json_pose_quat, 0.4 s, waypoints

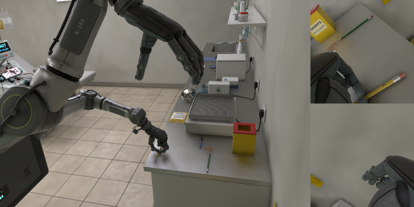R 709 23 1567, 0 0 -100, 100 0 0, 114, tips 18 -13 147, 25 124 148, 5 125 149, -15 125 145, -33 123 122. L 479 641 910, 0 0 -100, -100 -6 0, 0, tips 21 -46 128, 22 -65 130, 8 -54 74, -12 -51 67, -26 -50 61. Camera 854 -536 1747, -28 87 -40, 96 27 -7
{"right": {"position": [0.709, 0.023, 1.567], "rotation": [0.000, 0.707, 0.708, -0.002], "gripper": 0.114, "thumb": [0.018, -0.013, 0.147], "index": [0.025, 0.124, 0.148], "middle": [0.005, 0.125, 0.149], "ring": [-0.015, 0.125, 0.145], "little": [-0.033, 0.123, 0.122]}, "left": {"position": [0.479, 0.641, 0.910], "rotation": [0.001, 0.727, -0.687, 0.000], "gripper": 0.000, "thumb": [0.021, -0.046, 0.128], "index": [0.022, -0.065, 0.130], "middle": [0.008, -0.054, 0.074], "ring": [-0.012, -0.051, 0.067], "little": [-0.026, -0.050, 0.061]}}

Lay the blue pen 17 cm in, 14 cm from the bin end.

{"right": {"position": [0.709, 0.022, 1.567], "rotation": [0.000, 0.707, 0.707, -0.001]}, "left": {"position": [0.479, 0.641, 0.909], "rotation": [0.000, 0.727, -0.687, -0.001], "gripper": 0.003, "thumb": [0.021, -0.040, 0.128], "index": [0.021, -0.071, 0.130], "middle": [0.008, -0.053, 0.076], "ring": [-0.012, -0.050, 0.069], "little": [-0.026, -0.049, 0.063]}}
